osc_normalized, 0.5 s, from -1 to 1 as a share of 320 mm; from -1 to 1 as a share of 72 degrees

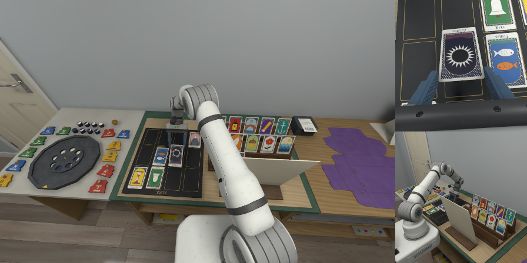R 550 262 85, -58 4 -81, 6 100 0, 70. Base. Head 0 48. Camera 2 150 803, 67 0 -74, 0 -100 0

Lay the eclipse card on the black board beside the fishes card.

[0.038, -0.002, -0.106, 0.000, 0.000, 0.000, -0.25, 0.000, 0.000, 0.000, 0.000, 0.000]
